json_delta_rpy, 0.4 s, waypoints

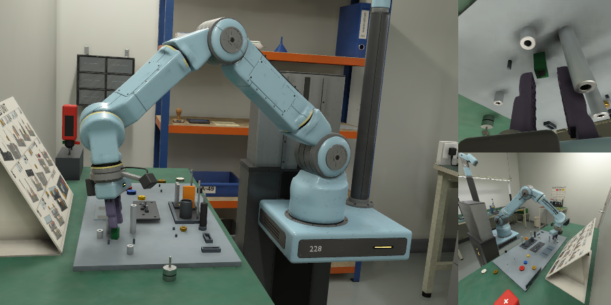R 247 -526 50, 5 14 -99, -94 33 0, 21. Base. Camera 1244 -527 383, -96 23 -18, 22 97 6

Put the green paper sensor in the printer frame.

{"arm": {"position": {"x": -0.9, "y": 0.3, "z": -9.8}, "rotation": {"roll": 0.0, "pitch": 0.0, "yaw": -0.1}}, "base": {"forward": -0.2, "left": -0.1, "turn_left": 0.0}}
